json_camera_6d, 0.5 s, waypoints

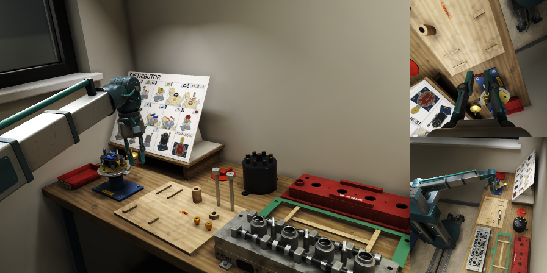R -216 72 1099, 9 94 34, -91 21 -36, 21. Base. Camera 587, -8 -94 -34
{"arm": {"position": [-0.216, 0.072, 1.099], "rotation": [0.409, 0.279, -0.869, -0.908, 0.213, -0.360], "gripper": 0.021}, "base": [0.000, 0.000, 0.000]}

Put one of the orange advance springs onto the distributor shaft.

{"arm": {"position": [-0.309, 0.014, 1.176], "rotation": [0.964, 0.008, -0.266, -0.252, 0.351, -0.902], "gripper": 0.012}, "base": [0.000, 0.000, 0.000]}
